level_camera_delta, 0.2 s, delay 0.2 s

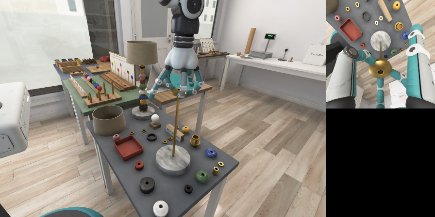R 61 202 487, 0 100 0, 62 0 -78, 46, tips 0 -31 132, 99 -32 140, 18 25 133, -19 25 134, -94 -30 144. Base. Camera 528, 2 48 88, 100 -4 0

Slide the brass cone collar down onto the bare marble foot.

R500522501500500500485t500507496i500499499m496492497r505493496l500500500 B500500500
